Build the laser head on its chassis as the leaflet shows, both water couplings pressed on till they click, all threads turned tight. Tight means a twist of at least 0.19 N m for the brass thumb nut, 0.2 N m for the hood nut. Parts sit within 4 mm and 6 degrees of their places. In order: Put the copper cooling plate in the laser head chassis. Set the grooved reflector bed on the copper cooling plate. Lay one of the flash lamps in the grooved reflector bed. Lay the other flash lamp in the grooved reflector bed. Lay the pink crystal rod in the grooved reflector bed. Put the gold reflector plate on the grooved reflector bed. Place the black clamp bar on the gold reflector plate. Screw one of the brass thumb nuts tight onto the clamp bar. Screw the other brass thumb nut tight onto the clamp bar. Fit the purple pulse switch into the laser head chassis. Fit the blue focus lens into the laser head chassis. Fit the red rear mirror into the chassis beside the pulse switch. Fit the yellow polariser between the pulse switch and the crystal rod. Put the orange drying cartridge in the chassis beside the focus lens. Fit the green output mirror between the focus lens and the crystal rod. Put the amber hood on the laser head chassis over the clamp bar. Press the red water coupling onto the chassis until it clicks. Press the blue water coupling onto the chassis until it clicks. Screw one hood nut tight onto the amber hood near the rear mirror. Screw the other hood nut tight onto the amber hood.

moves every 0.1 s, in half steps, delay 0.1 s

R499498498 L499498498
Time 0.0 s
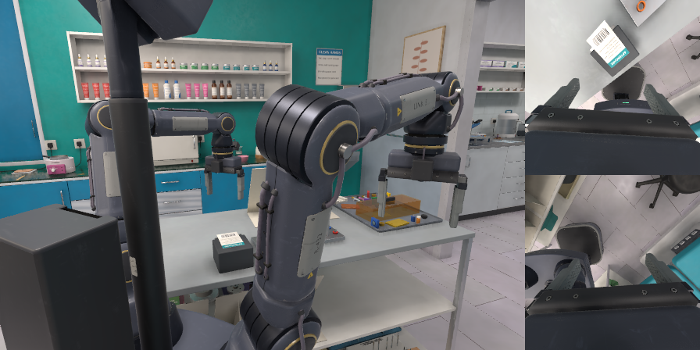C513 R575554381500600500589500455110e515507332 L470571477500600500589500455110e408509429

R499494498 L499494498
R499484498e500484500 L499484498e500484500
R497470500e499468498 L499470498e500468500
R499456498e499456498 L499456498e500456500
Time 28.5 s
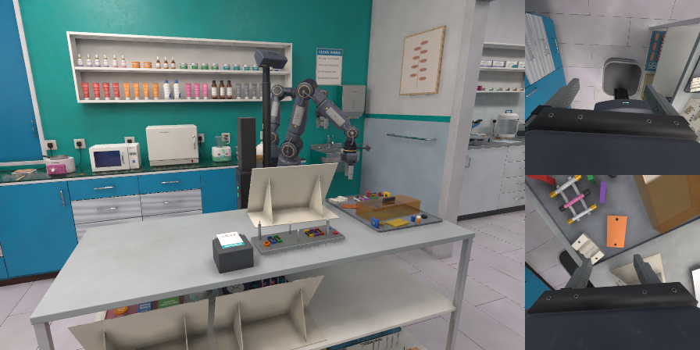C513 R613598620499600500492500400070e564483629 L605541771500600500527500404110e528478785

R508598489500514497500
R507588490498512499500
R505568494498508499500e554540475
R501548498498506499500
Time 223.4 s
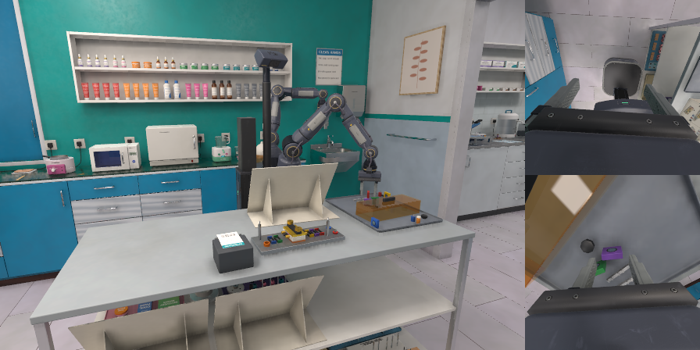C513 R641619623500600500405500531054e597497641 L605541771500600500527500404110e527478785

hold
R497498500
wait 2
R498510499500496500496
R498522499500494500500
R497530500
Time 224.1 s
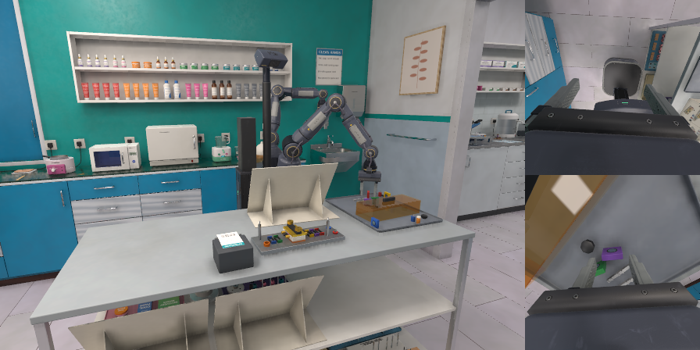C513 R640620622500600500404500529054e598499641 L605541771500600500527500404110e528478785

R497530500500498500500
R497526500
R499520502
R499510502
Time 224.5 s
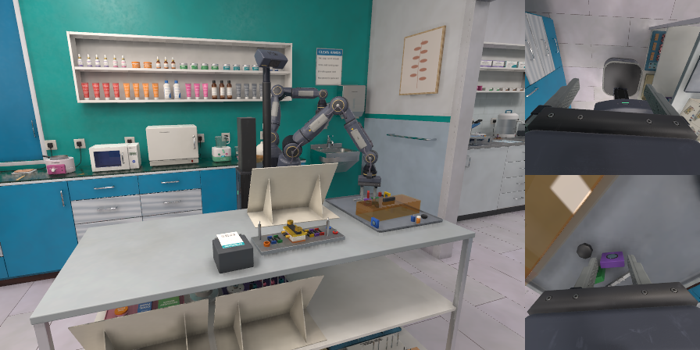C513 R640626622500600500404500528050e601501640 L605541771500600500527500404110e527478785

hold
hold
R497498500500500500485
hold
hold
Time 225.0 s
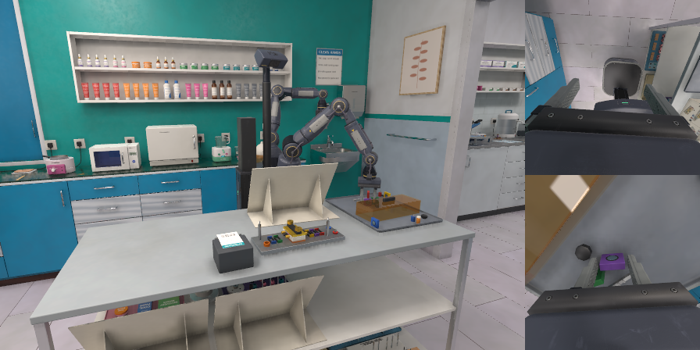C513 R641627622500600500404500528050e602502640 L605541771500600500527500404110e527478785

hold
hold
R497498500500500500494
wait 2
R497472500500502500500
R495444496500506500500
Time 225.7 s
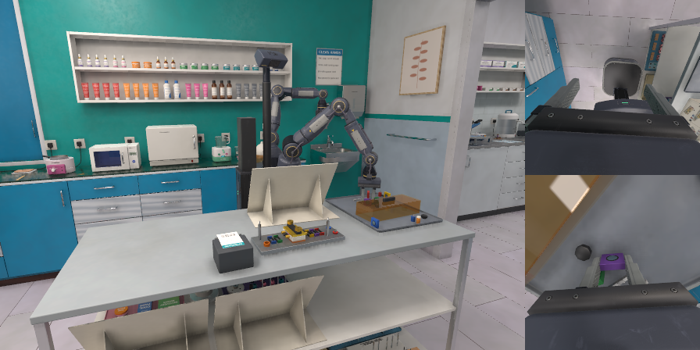C513 R640626622499600500404500528039e601501640 L605541771500600500527500404110e527478785

R486418482500512497500
R470410463500518500500
R451424441500520500500
R440444423500522500500
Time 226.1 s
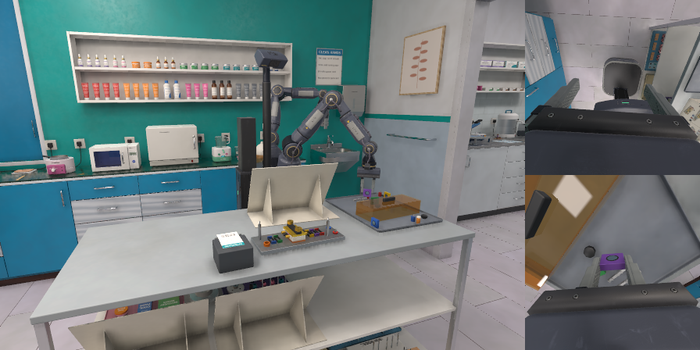C513 R637611617500600500407500537039e593493640 L605540771500600500527500404110e527478785

R432466414500522500500
R427476411500522500500
R426488412500520500500
R425492409499522502500
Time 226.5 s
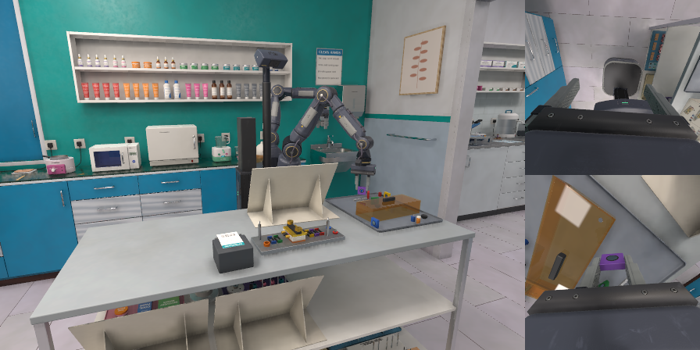C513 R623604599501600500414501551039e582488635 L605541771500600500527500404110e528478785

R426496412499522502500
R423496413500522500500
R422496414500520500500
R419494412498522499500
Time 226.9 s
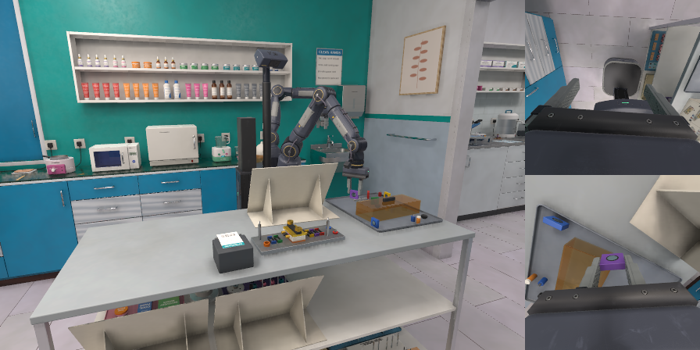C513 R605603578500600500424500565039e577490627 L605541771500600500527500404110e528478785

R419494415498522499500
R418494416500522500500
R417496418499522502500e489522457
R415496419499522502500
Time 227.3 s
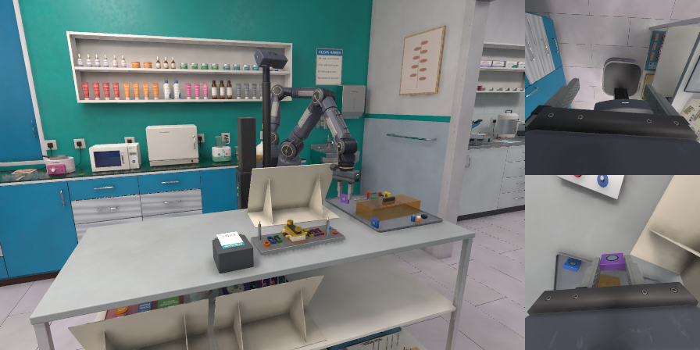C513 R589603561500600500435500576039e576493619 L605541771500600500527500404110e528478785

R414494418498522499500
R416496422498520499500
R413500423500520500500
R413506425500520500500
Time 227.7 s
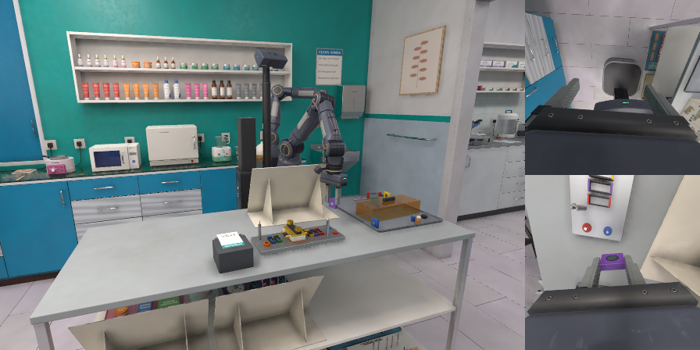C513 R572603544500600500447500585039e573500609 L605540771500600500527500404110e528478785

R412518427500522500500
R419534435497522500500
R434552448497520500500
R457560468498516499500
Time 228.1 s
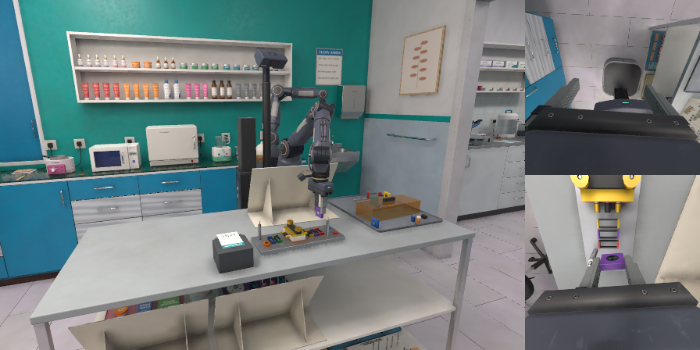C513 R557608532500600500459500591039e571508600 L605540771500600500527500404110e528478785

R476558485500512500500
R491544496
R500522500
hold
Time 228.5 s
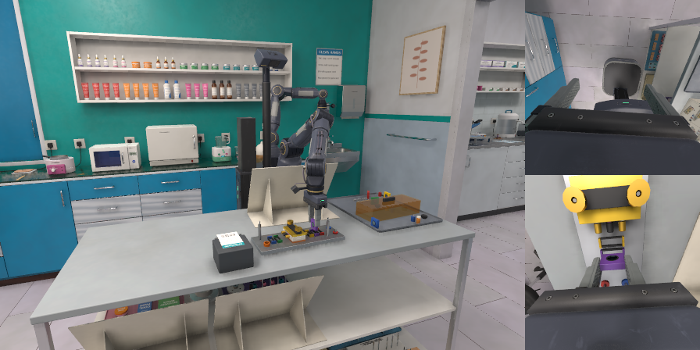C513 R553619528500600500466500594039e569518593 L605540771500600500527500404110e528478785

hold
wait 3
R498498503
hold
hold
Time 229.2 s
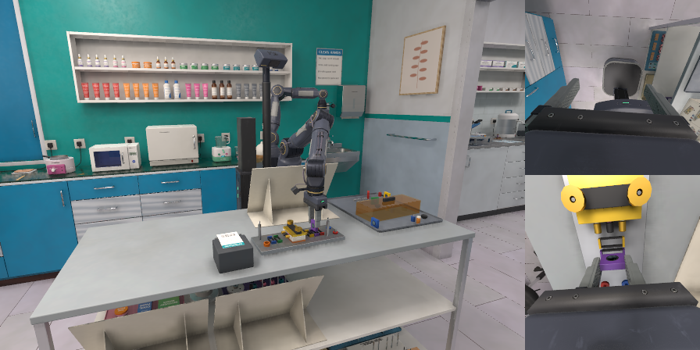C513 R553619529500600500466500594039e569518593 L605540771500600500527500404110e528478785

hold
R499498502
R500500500500500497500
R500504500
R499506502
R499504502
